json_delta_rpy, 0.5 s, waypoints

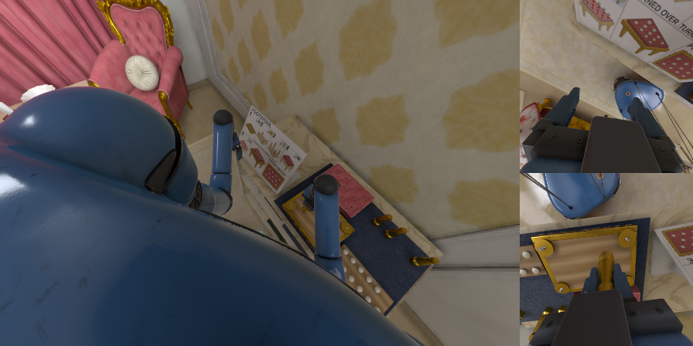R 410 -3 178, 3 1 -100, 30 95 2, 28. L 427 448 200, 0 0 -100, 0 -100 0, 94. Base. Camera 84 37 916, 40 28 -87, 57 -82 0

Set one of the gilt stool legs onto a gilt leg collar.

{"right": {"position": {"x": -2.1, "y": 66.5, "z": -14.0}, "rotation": {"roll": -0.8, "pitch": 1.8, "yaw": 41.6}, "grip": 0.00}, "left": {"position": {"x": 0.4, "y": -0.3, "z": -0.4}}, "base": {"forward": 0.0, "left": -0.4, "turn_left": 0.0}}
